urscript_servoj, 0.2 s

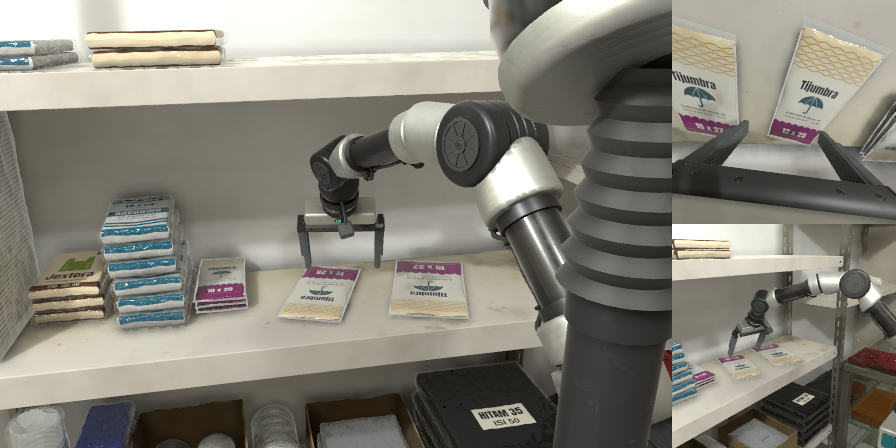R joints -14 37 7 73 -28 47 46, 713 153 1164, 50 -11 -86, 21 98 0, 128. Torso joints 281. Camera -356 350 1602, 94 -16 -31, -18 -98 -2
servoj([-0.2408, 0.6391, 0.1274, 1.2733, -0.4863, 0.8123, 0.7993])
rq_move(0)
set_torso([0.281])

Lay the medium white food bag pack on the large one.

servoj([-0.3544, 0.7016, 0.0674, 1.1589, -0.5135, 0.9182, 0.9719])
